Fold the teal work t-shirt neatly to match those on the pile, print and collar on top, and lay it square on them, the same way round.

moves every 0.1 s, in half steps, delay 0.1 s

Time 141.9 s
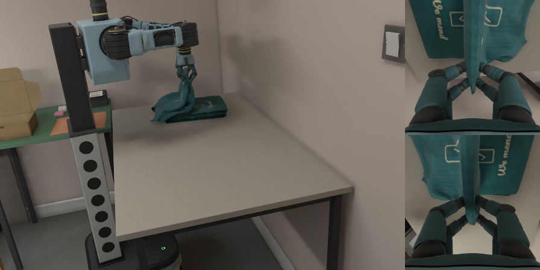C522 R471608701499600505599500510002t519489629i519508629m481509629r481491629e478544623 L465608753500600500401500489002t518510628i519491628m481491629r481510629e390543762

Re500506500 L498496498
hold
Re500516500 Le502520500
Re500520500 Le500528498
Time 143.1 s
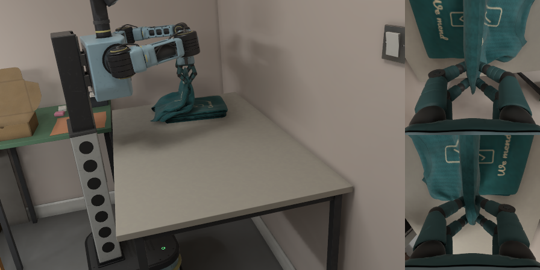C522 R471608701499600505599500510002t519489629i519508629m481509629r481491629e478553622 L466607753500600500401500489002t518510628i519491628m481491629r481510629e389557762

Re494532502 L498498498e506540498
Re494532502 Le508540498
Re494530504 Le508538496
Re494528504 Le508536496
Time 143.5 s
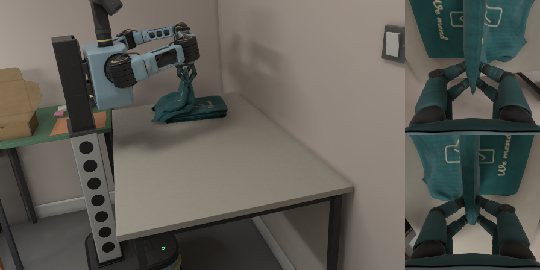C522 R471607701499600505599500510002t519489629i519508629m481509629r481491629e478558622 L465607753500600500401500489002t518510628i519491628m481491629r481510629e390563762

R500500496e494526504 Le508530496
Re494522502 Le508526496
L498500498
R498500496e496514502 Le506516498
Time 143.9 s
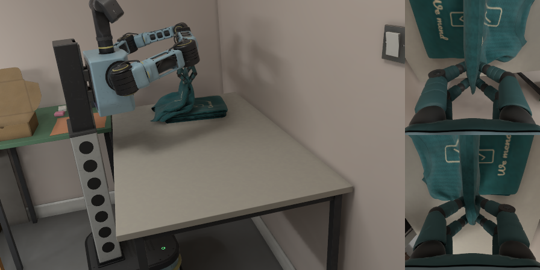C522 R471607701499600505599500510002t519489629i519508629m481509629r481491629e477561622 L465607753500600500401500489002t518510628i519491628m481491629r481510629e391567761

hold
hold
hold
hold
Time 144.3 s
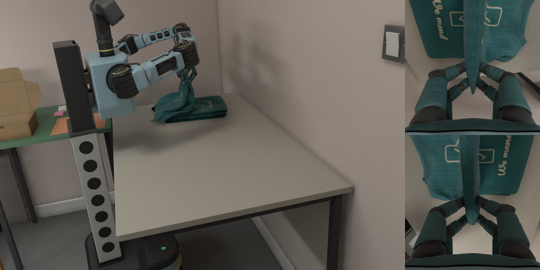C522 R471608701499600505599500510002t519489629i519508629m481509629r481491629e477562622 L465608753500600500401500489002t518510628i519491628m481491629r481510629e391568761

hold
hold
hold
hold
hold
hold
hold
hold
hold
L500498496
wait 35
L498498498
hold
hold
hold
hold
hold
hold
hold
R506504498 L506504498
R514510498502500500500 L514508498
R522514500 L520514500
R526518500504500500500 L526516500
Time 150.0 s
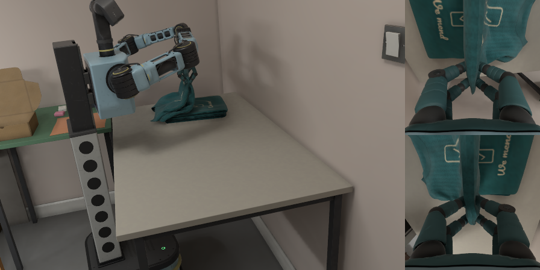C522 R473609701499600505599500510002t519489629i519508629m481509629r481491629e477563622 L467609753500600500401500489002t518510628i519491628m481491629r481510629e392569761

R528518500 L528518500
R528520500 L530520500
R530522500504498500500 L530522500502500500500
R532524500 L532524502
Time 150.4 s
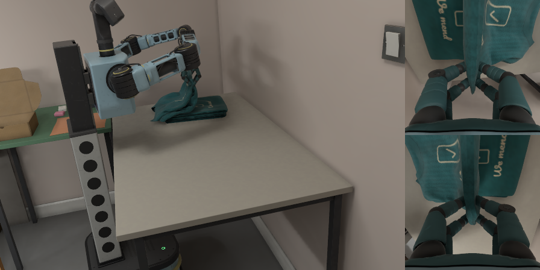C522 R477612702499600507599500510002t519489629i519508629m481509629r481491629e478565622 L472612754500600500401500489002t518510628i519491628m481491629r481510629e397569760

R536526500504500500500 L534524502
R536526500504500500500 L536526502
R536528500 L536528500
R536528500504500500500 L536528500
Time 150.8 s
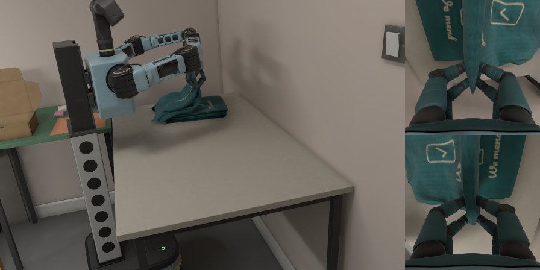C522 R482616703499600508599500510002t519489629i519508629m481509629r481491629e478568622 L477616755499600501401499490002t518510628i519491628m481491629r481510629e402570758

R536530500504500500500 L536528502502500498500
R538530500 L536530502
R538530500504500498500 L538530502
R538532500506500498500 L538530500504498498500
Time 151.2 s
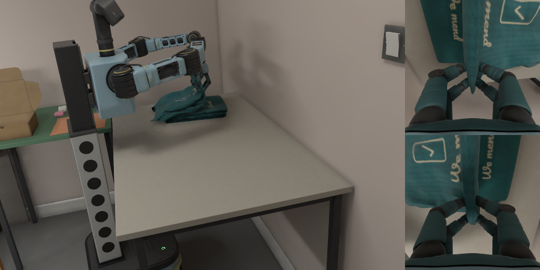C522 R488621703498600510599501510002t519489629i519508629m481509629r481491629e479570622 L483621755500600501401500490002t518510628i519491628m481491629r481510629e407572756

R536532500 L536530500
R536532500506500500500 L536530500
R536530500 L534530502
R534530500504500500500 L534530500502500500500
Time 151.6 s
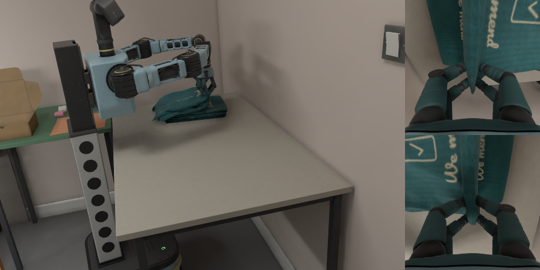C522 R494626704499599512599500510002t519489629i519508629m481509629r481491629e479573622 L489626756500600502401500489002t518510628i519491628m481491629r481510629e413574753

R532528500504498500500 L534528500
R532528500506498500500 L534526500
R532526500 L530526502502500500500
R530526500506500500500 L530526502
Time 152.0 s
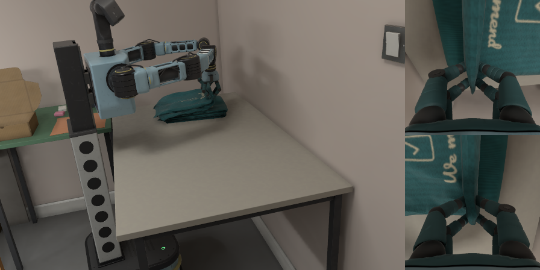C522 R500631705498599515599501511002t519489629i519508629m481509629r481491629e478576623 L495631756499600503401500490002t518510628i519491628m481491629r481510629e419576750

R528524500 L528524500504500498500
R526522498 L526522500
R524520498504500498500 L522520500
R520518498 L520518500
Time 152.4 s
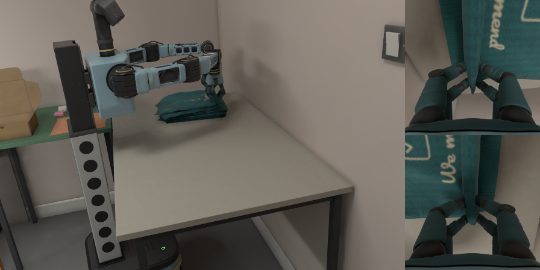C522 R505635705498599516599501511002t519489629i519508629m481509629r481491629e477578625 L499635757500600504401500490002t518510628i519491628m481491629r481510629e423577746

R514512498
R506506498502500500500
L502500498
hold
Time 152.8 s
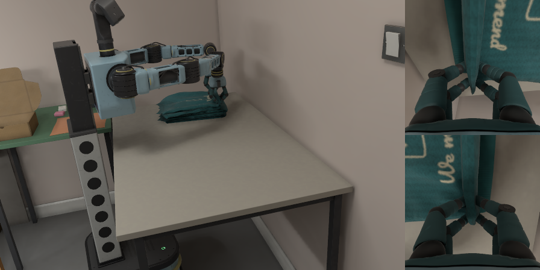C522 R507637706498598517599500510002t519489629i519508629m481509629r481491629e476579626 L501637757500600504401500490002t518510628i519491628m481491629r481510629e425578744

R498498496
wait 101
R500502496 L500502496
R504506496502500500500 L504504498
R506508498 L506508498
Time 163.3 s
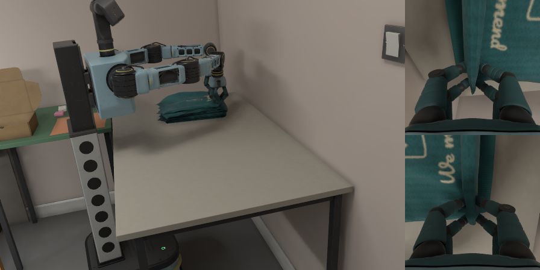C522 R507637706498598518599500510002t519489629i519508629m481509629r481491629e476580626 L502637757500600504401501490002t518510628i519491628m481491629r481510629e426578743

R508510498 L508510498
R510512498502500500500 L508512498
R510514496 L510512498502498500500
R510514496 L510512498
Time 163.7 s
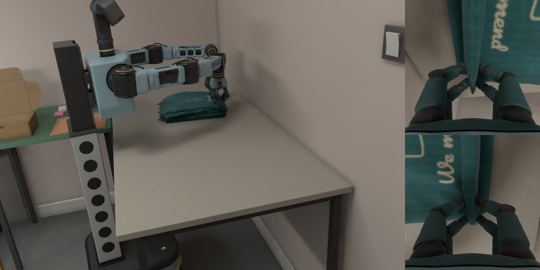C522 R509639706498598519599500510002t519489629i519508629m481509629r481491629e475581627 L503639758500600504401500490002t518510628i519491628m481491629r481510629e428580741

R510514496502500500500 L510512496
R508512496 L508512498
R506510496 L506510498
R504506496502500498500 L504506498
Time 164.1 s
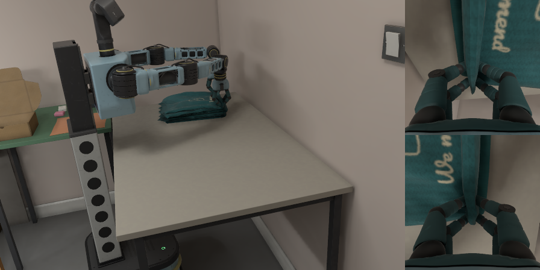C522 R510641706498598519599501510002t519489629i519508629m481509629r481491629e474582628 L505641758500600505401500489002t518510628i519491628m481491629r481510629e430581738

hold
hold
hold
hold
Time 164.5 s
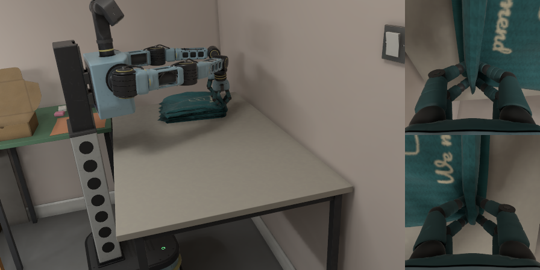C522 R511641706498598520599500510002t519489629i519508629m481509629r481491628e474582628 L505642758500600505401500489002t518510628i519491628m481491629r481510629e431581737

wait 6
R504502496 L502500498
R508502498t500524486i500466475m500465474r500533476 L506500498500500498500t501477487i500533476m500533476r500465475
R510502498502500496500t500518491i500475484m500473483r500525484 L508500498t501484492i500525485m500525485r500473484
R510502498t500503499i500495497m500494496r500505497 L510498498502500496500t501499499i500506497m500505497r500493497
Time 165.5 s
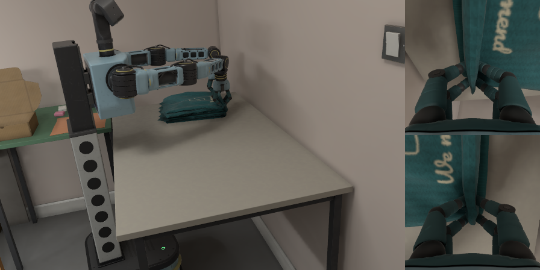C522 R512641706498598520600500510003t519489629i519508629m481509629r481491629e473582629 L506642758500600505401501490003t518510628i519491628m481491629r481510629e432581736

R510500498504498494500t499492502i500511502m500510501r500490502 L508498498502500496500t500509502i500490502m500490502r500508502
R510500498t499490502i500513502m500512502r500488503 L510498498502500494500t500511502i500487502m500487502r500512502
R510498498504500494500t499487502i500516502m500515502r500485503 L510498500500500494500t500513503i500484503m500486502r500515502
R510498498504500492500t500492501i500510501m500510501r500487502 L510496498500500492500t500511502i500489502
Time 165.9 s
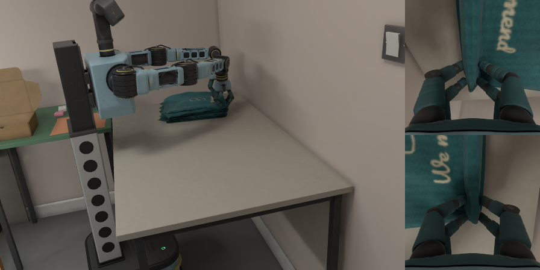C522 R514642706501598521599497510024t518479631i519520631m481520631r481482630e474582628 L508642758503600506401503490024t518521631i519480631m481480631r481520631e432581736

R510496498504500492500t500495500r500486501 L508496498502500492500t500510501i500495500r500506500
R510496498504500490500t500497500i500503500m500503500r500487501 L508496498502500492500t500509500i500497500m500497500r500503500
R510498498504500492500 L510496498504500490500i500499500
R510498498504500492500t500498500i500502500m500502500r500491500 L510496498502500490500t500504500i500498500m500498500r500502500
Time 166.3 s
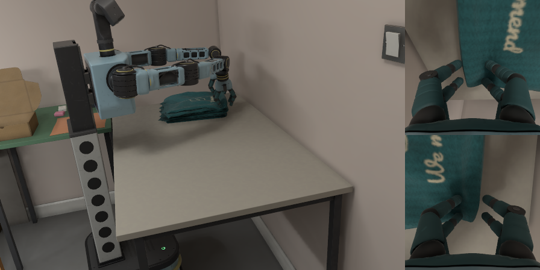C522 R516641707505597523599492510035t518474631i519526631m481526631r481471631e475582627 L510641758507600506401508490041t518531631i519474631m481474631r481526631e432581736

R512498498504500492500 L510496498502500490500
R510496498502500490500t500498500i500502500m500502500 L510494500502500492500t500498499i500505499m500505499r500496499
R510494498502500490500t500499500r500498500 L510494500502500492500t500492499i500511498m500511498r500490498
R510494498502500490500t500499500i500502500m500502500 L510492500504500492500t500488498i500516496m500516496r500484496
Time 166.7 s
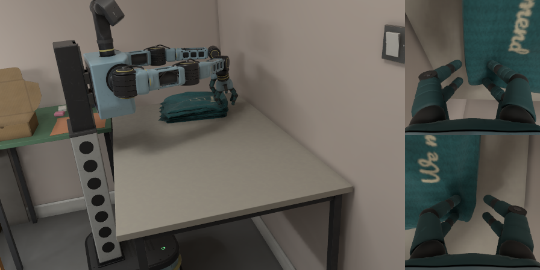C522 R518641707509597524599488510039t518472631i519527631m481528631r481464631e476581626 L512641758511599507401512490037t518531631i519477631m481477631r481523630e431581737

R512492498504500492500r500502500 L510492498504500490500i500511497m500511497r500489497
R512492498504500492500r500504500 L510490498504500490500i500506499m500506499r500494499e494492506
R510490498504500490500r500505500 L508490498502500490500t500498500i500501501m500501501r500499501
R510490498502500490500r500506500 L508488498502500492500i500499502m500499502r500501502
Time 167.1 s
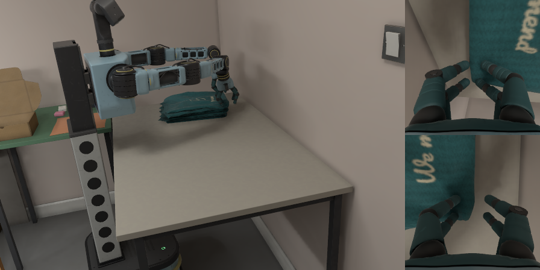C522 R520639707514595526598482510041t518472631i519529631m481529631r481467631e477581624 L515639759517598509402518490017t518521630i519487629m481487629r481513629e430580739

Rr500506500 Lt500500501i500498502m500498502r500502502
Rr500506500
Rr500505500 Lt500504501i500488501m500488501r500511501
R498498496 Lt500507501i500485501m500485501r500514501
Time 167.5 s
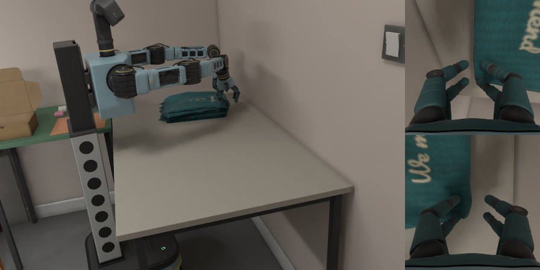C522 R521639707516595526598480510041t518472631i519529631m481529631r481471631e477580624 L515639759518598510402519490022t518522630i519484630m481484630r481516630e430579739

L498498496
Lt500504500i500493500m500493500
hold
hold
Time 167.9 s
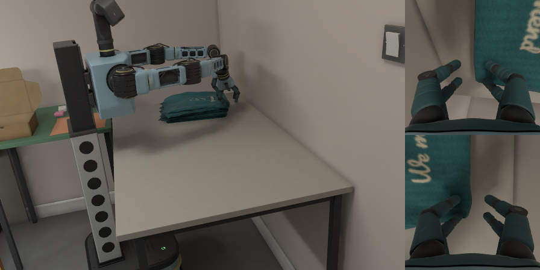C522 R521639707517595526598480510041t518472631i519529631m481529631r481472631e478580624 L516639759518598510402519490041t518528631i519471631m481471631r481528631e430579739

hold
Rr500500499
Rr500499500
hold
hold
Rr500499500
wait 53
R498484496t500499500i500501500r500499500 L496484498t500501500i500499500m500499500r500501500
R498470496t500498500i500502500m500501500r500498500 L496470498t500502500i500498500m500498500r500502500
R498456494 L496456500
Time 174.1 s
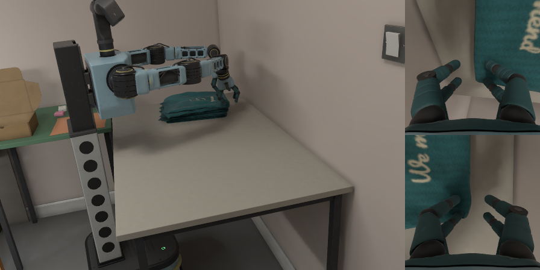C522 R521637707517595526598480510042t518471631i519529631m481529631r481471631e478580624 L516637759518598510402519490042t518529631i519471631m481471631r481529631e430579739

R496450494t500498500i500503500m500503500r500497500 L496450498t500503500i500498500m500498500r500503500
R496446492t500498500i500502500r500498500 L496444498t500502500i500498500m500498500
R496444492t500496500i500504500m500505500r500496500 L494442498t500504500i500496500m500496500r500504500
R492442492 L492440500
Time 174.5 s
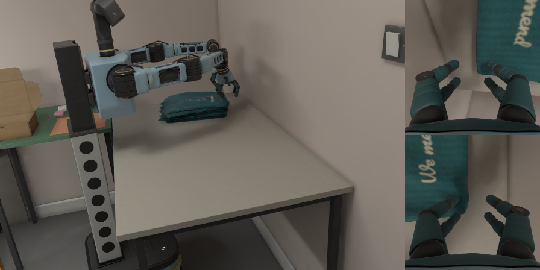C522 R521629707517595526597480510047t518468631i519532631m481532631r481468631e479576622 L515629759518598510402519490047t518532631i519469631m481469631r481532631e429575740

R488438492500500502500t500495500i500505500m500505500r500495500 L486438500t500506500i500494500m500494500r500506500
R480436490498500504500t500495500i500505500m500505500r500495500 L480436500498500502500i500494500m500494500r500506500
R476434488t500495500i500506500m500505500r500494500 L474434500498500504500t500505500i500494500m500494500r500506500
R468434488496500506500t500493500i500507500m500507500r500493500 L466434498496500506500t500506500i500493500m500493500r500507500
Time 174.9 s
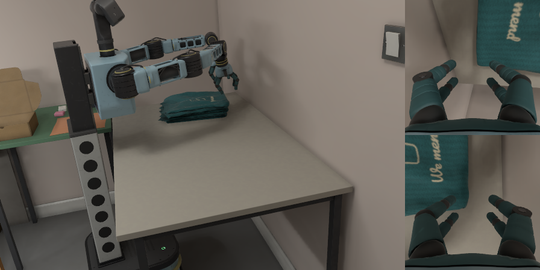C522 R518618705515595526598482510060t518462631i519538631m481538631r481462631e479571621 L513618760518598509402518490061t518539631i519462631m481462631r481538631e427571741

R464434488494500508500t500495500 L462434498496500508500
R460436486494500508500t500492500i500508500m500509500r500492500 L458436498496500508500t500508500i500492500m500492500r500508500e488468510
R456438488494500508500t500495500m500506500 L456436500494500510500t500505500i500495500m500495500r500505500e484466506
R456440486494502508500t500492500i500509500m500508500r500491500 L454440500t500508500i500492500m500492500r500508500
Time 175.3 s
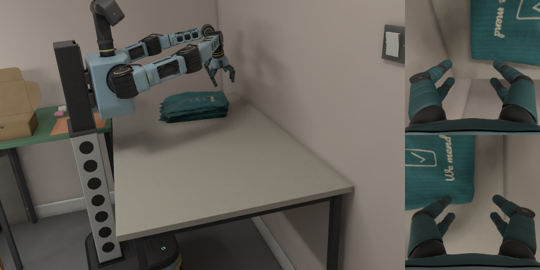C522 R513610704512597523598485511074t518454631i519545631m481545631r481455631e479566620 L507610760514599507402515490074t518546631i519455631m481455631r481545631e424567744

R456442486494502508500m500506500 L454442498496500508500t500505500
R456444486494502508500t500493500i500508500m500508500r500492500 L454444498496500508500t500507500i500492500m500492500r500508500
R454446486494500508500t500494500i500506500m500507500r500494500 L452446498496500508500
R452448486494500508500t500494500i500506500m500507500r500494500 L450448498496500508500t500506500i500493500m500493500r500507500
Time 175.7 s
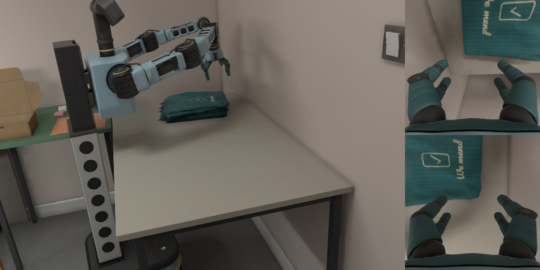C522 R506601702508598520599490510090t518446631i519553631m481553632r481447631e478561619 L500601760510599504401511489089t518553631i519447631m481447631r481553631e420563746

R450452486494500508500t500494500i500506500m500506500r500494500 L448450498496500508500t500505500i500494500m500494500
R448454486494500508500i500506500m500505500r500494500 L446454496496500508500t500506500i500494500m500494500r500506500
R448458486t500495500i500506500m500506500r500494500 L446456496498500508500t500505500i500495500m500495500r500506500
R448460486494500506500 L446460496498500508500t500504500i500495500m500495500r500505500
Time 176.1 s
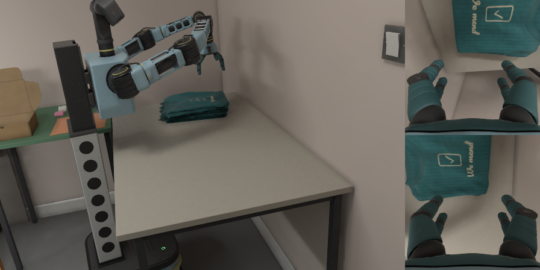C522 R498594700504599517599494510104t518440631i519560631m481560632r481440631e478557619 L492593760506600502401507489103t518560631i519440631m481440631r481559631e415560749

R448462486494500506500t500496500i500504500m500505500r500496500 L448462496498500508500t500504500i500495500m500495500r500505500
R450466486494500508500i500503500r500497500 L448466496498500508500t500503500
R452470488t500497500i500504500m500503500r500496500 L450470496498500508500t500504500i500496500m500496500r500504500
R454474488496500506500 L454474496498500506500i500498500m500498500
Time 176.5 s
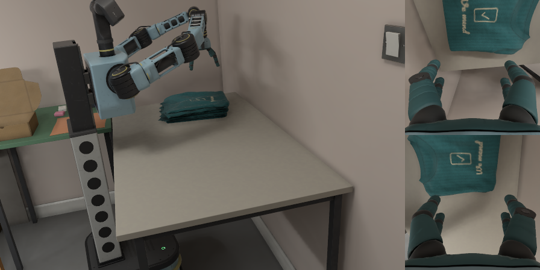C522 R491588699501599514599497510112t518435631i519565631m481565631r481435631e477555618 L484588759502600502401503489112t518565631i519435631m481435631r481565631e411559752

R458476488496500506500 L458476496498500506500
R470484490 L470482496
R482490494
hold
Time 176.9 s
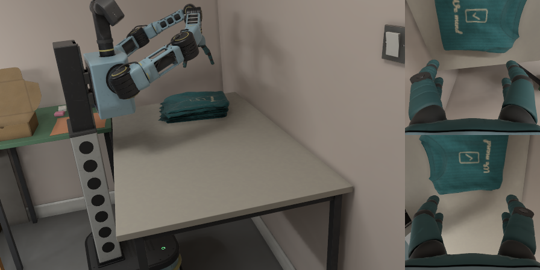C522 R485585697499599512599500510112t518434631i519567631m481566631r481433631e476553618 L479585759500600501401500489112t518567631i519434631m481434631r481566631e408558753

hold
hold
hold
hold
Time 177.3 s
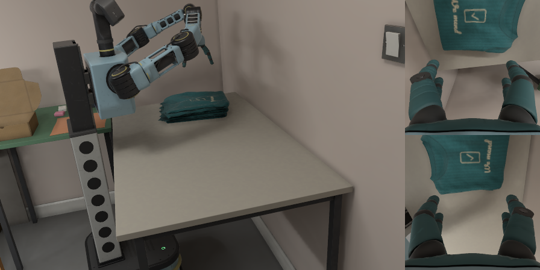C522 R485585698499599512599500510112t518434631i519567631m481566631r481433631e476553618 L479585759500600500401500489112t518567631i519434631m481434631r481566631e408558753

hold
hold
hold
hold
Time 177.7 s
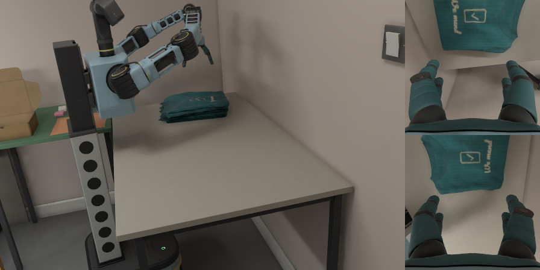C522 R485585698499599512599500510112t518434631i519567631m481566631r481433631e476553618 L479585759500600500401500489112t518567631i519434631m481434631r481566631e408558753

hold
hold
hold
hold
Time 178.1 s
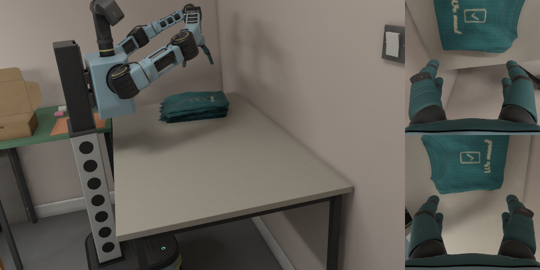C522 R485585698499599512599500510112t518434631i519567631m481566631r481433631e476553618 L479585759500600500401500489112t518567631i519434631m481434631r481566631e408558753

done
